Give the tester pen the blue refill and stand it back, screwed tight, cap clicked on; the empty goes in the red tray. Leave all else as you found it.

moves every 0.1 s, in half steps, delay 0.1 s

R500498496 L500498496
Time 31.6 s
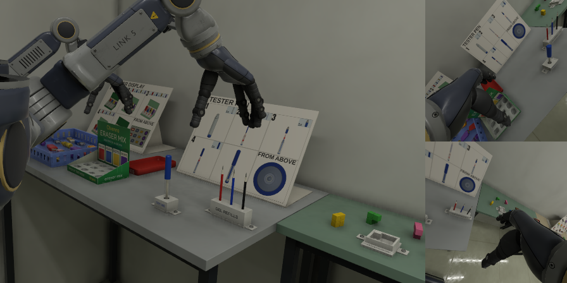C513 R507529419500600500586500552096t515488623i521606624m504606625r487607622l472604602e429528395 L428542506500600500414500448096t515512623i521394624m504394625r487393622l472396602e351541473

R500494496 L500492496
R500480496e500482500 L500478498e500482500
R500464496e500464500 L498462498e500464500
R500452496e500456500 L498452496e500456500
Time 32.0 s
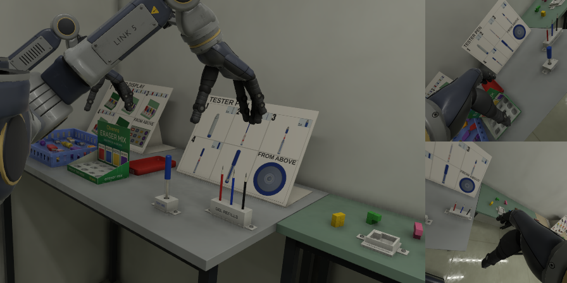C513 R507525418500600500586500552096t515488623i521606624m504606625r487607622l472604602e429524395 L428537507500600500414500448096t515512623i521394624m504394625r487393622l472396602e351537474

R498452496e502456500 L498452496e502456502
R498456498e500460500 L500458496e502460500
R500470498e498470500 L500470496e500470498
Re498486500 Le500486498
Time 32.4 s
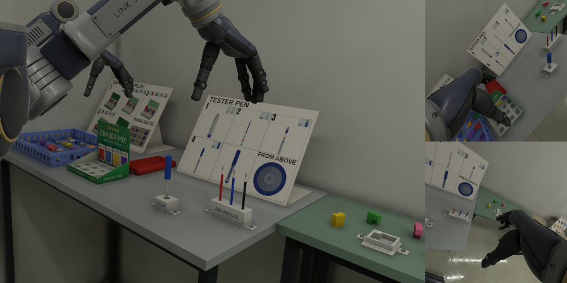C513 R507516419500600500586500552096t515488623i521606624m504606625r487607622l472604602e429515395 L428529506500600500414500448096t515512623i521394624m504394625r487393622l472396602e351528474

hold
L500498498
hold
hold
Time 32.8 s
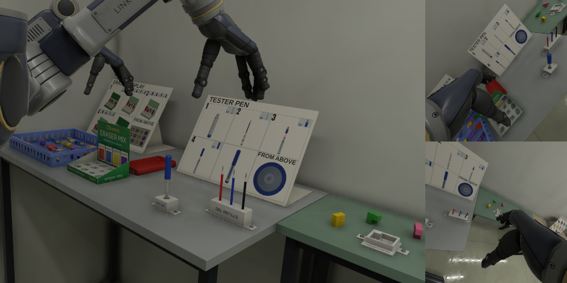C513 R507516419500600500586500552096t515488623i521606624m504606625r487607622l472604602e429515395 L428529506500600500414500448096t515512623i521394624m504394625r487393622l472396602e351528473

B500501502
B500505511
B500511527
B501518544
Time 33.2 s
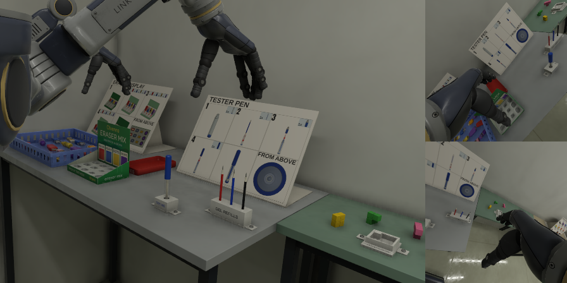C513 R504516424500600500584500555096t515488623i521606624m504606625r487607622l472604602e426515398 L422528508499600500416500445096t515512623i521394624m504394625r487393622l472396602e346528473

B501524556
B500528562
B500528563
B500524557
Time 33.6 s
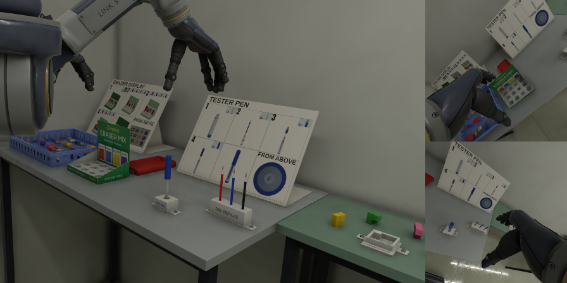C513 R483516452500600500572500569096t515488623i521606624m504606625r487607622l472604602e412515412 L387529521500600499428500431096t515512623i521394624m504394625r487393622l472396602e320528471

B500519546
B500513530
B500505513
hold
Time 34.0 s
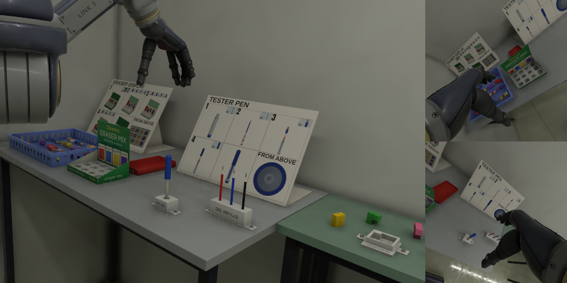C513 R470516464500600500565500576096t515488623i521606624m504606625r487607622l472604602e404515418 L368528523500600500435500424096t515512623i521394624m504394625r487393622l472396602e306528467

hold
hold
hold
hold
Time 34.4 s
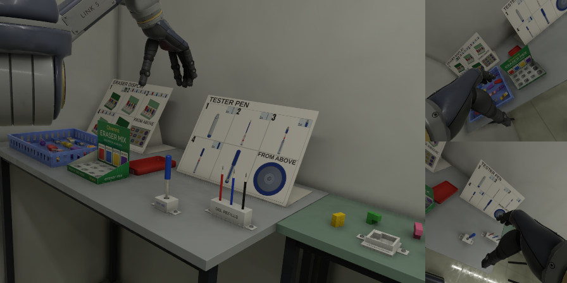C513 R471516463500600500565500576096t515488623i521606624m504606625r487607622l472604602e404515417 L370528522500600500435500424096t515512623i521394624m504394625r487393622l472396602e306528467

hold
hold
hold
Lm500501500
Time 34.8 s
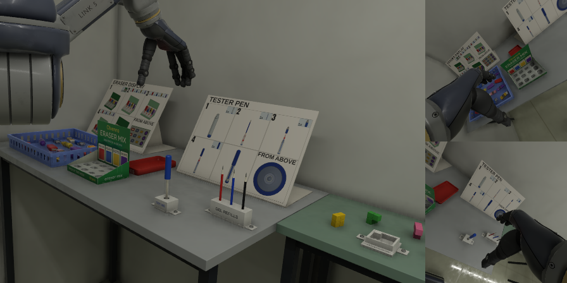C513 R471516463500600500565500576096t515488623i521606624m504606625r487607622l472604602e404515417 L369528523500600500435500424096t515512623i521394624m504394625r487393622l472396602e306528467

Li498500500m500515500r500508501l500501501
R498498498 Li496500500m500547485r500538496l502520507
Li495500500m501554465r502563471l505552498
Lm502540454r502552450l507562471
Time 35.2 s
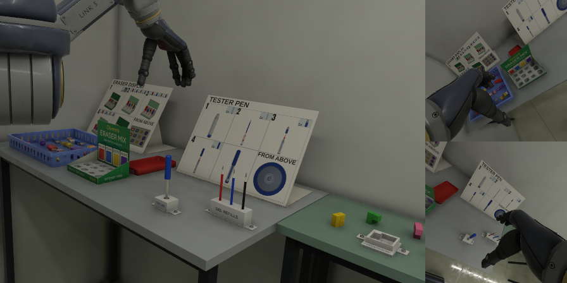C513 R471516464500600500565500576096t515488623i521606624m504606625r487607622l472604602e404515417 L369528523500600500435500424080t515512623i517394624m504440609r487435615l474422609e306528467

Li498500500m502517465r502525452l505540452
Lr501504474l502512464
Ll500499484
Lm500500499
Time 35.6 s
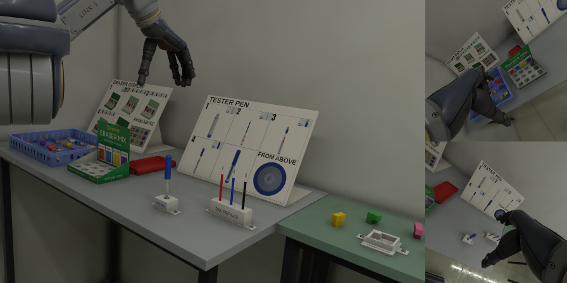C513 R471516464500600500565500576096t515488623i521606624m504606625r487607622l472604602e404515417 L369528523500600500435500424071t515512623i515395624m506457575r490460567l479461563e306528467

Lr500500499l500499497
Ri501500500r500492501l500499501
Ri502500500m501500500r500462496l502480507
Rm502500500r502438471l505448498
Ri502500500m502500500r502448450l507438471
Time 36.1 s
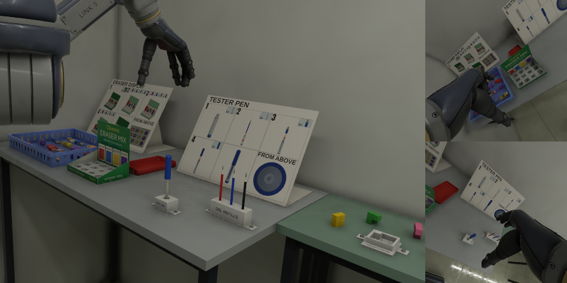C513 R471516464500600500565500576096t515488623i523605624m505606625r487579621l473591608e404515417 L369528523500600500435500424072t515512623i515394624m506457575r490460566l478461560e306528467

Rr503475452l505460452
Rr501496474
Rl500501483
Rr500500498l501500498
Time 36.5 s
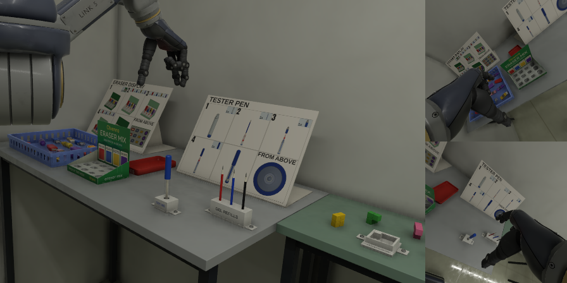C513 R471516464500600500565500576096t515488623i524605624m506606625r490540569l479538564e404515417 L369528523500600500435500424072t515512623i515394624m506457575r490460566l478460560e306528467

Rr500500499l501500498
R504494498502500498500
R510486499506500496500e506506504
R518478503510502493500l500501499e517508509
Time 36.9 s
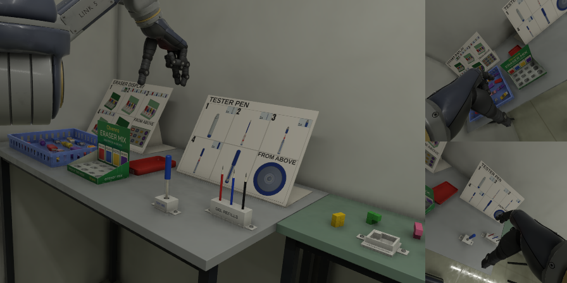C513 R472514464502600502565498576096t515488623i524605624m506606625r490540566l479538560e405515418 L369528523500600500435500424072t515512623i515394624m506457575r490460566l478460560e306528467

R524470505511502489500e523512513
R528460506515502485500e529516514
R530450506519502483500e539518518
R533442508521500481500e545520519
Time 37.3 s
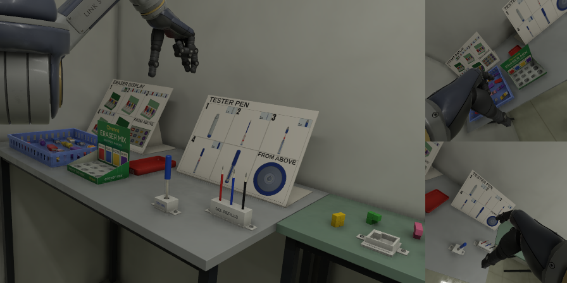C513 R478506466512598512566483574096t515488623i524605624m506606625r490540566l479539559e411518421 L369528523500600500435500424072t515512623i515394624m506457575r490460566l478460560e306528467

R533438508521500475500e549520519
R531430508522498471500e553526517
R527428508522496469500e561528516
R519428511520494465500e569530514
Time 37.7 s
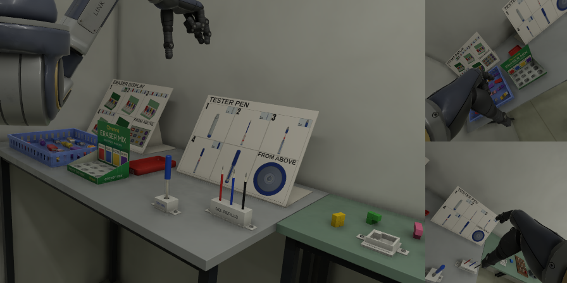C513 R486491470532591528558458570096t515488623i524605624m506606625r490540566l479539559e423523425 L369528523500600500435500424072t515512623i515394624m506457575r490460566l478460560e306528467

R509432513518492463500e573534510
R499438516514488461500e576534505
R489448521510484459500e584534501
R479462525507482457500e588534495
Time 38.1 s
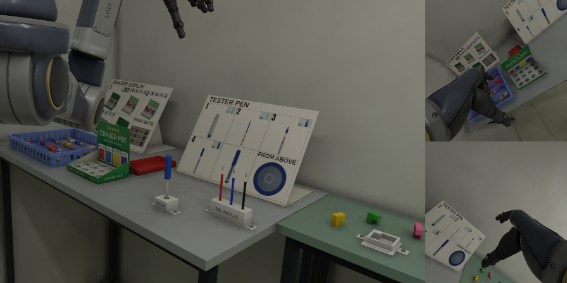C513 R486477474554574540536437569096t515488623i524605624m506606625r490540566l479539559e440530426 L369528523500600500435500424072t515512623i515394624m506457575r490460566l478460560e306528467

R472474532504478462500e592528490
R464482536502472468500e599520484
R460488534503468476500e603504480
R460496528501468486500e601494476
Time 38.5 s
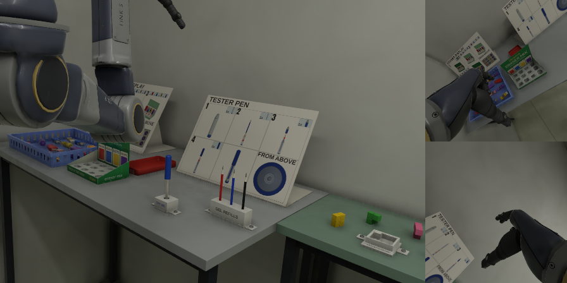C513 R479472483562558552505430571096t515488623i524605624m506606625r490540566l479539559e461533423 L369528523500600500435500424072t515512623i515394624m506457575r490460566l478460560e306528467

R463508524498468494500e598486470
R467524520492468498500e594480464
R473542514486470503500e590480459
R479560509480474505500e585480453
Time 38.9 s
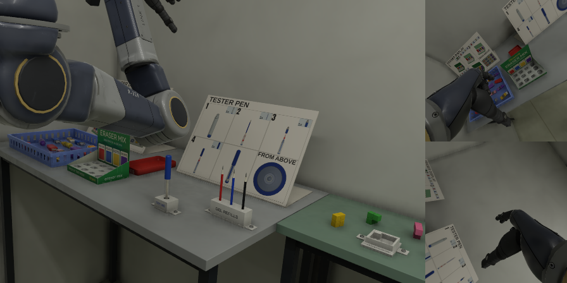C513 R471478489551560561487435575096t515488623i524605624m506606625r490540566l479539559e482530415 L369528523500600500435500424072t515512623i515394624m506457575r490460566l478460560e306528467

R488576503475478510500e581478447
R498588494471482514500e573478444
R505596486467486518500e570478438
R513600477465490520500e560478438
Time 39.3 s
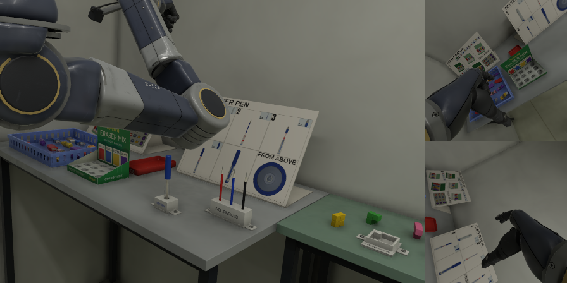C513 R470498489538576552481451585096t515488623i524605624m506606625r490540566l479539559e498525403 L369528523500600500435500424072t515512623i515394624m506457575r490460566l478460560e306528467

R518600469463496522500e551482441
R520596461465500524500e545480441
R521590457465504524500e542480439
R523582455467506524500e535482444
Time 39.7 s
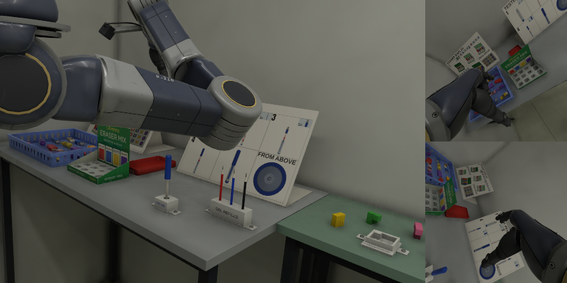C513 R473520480523593530488473595096t515488623i524605624m506606625r490540566l479539559e508521389 L369528523500600500435500424072t515512623i515394624m506457575r490460566l478460560e306528467

R521572455471506524500e525486452
R519562455473508522500e521486457
R515552457477508519500e516490463
R514542461481508517500e512492469
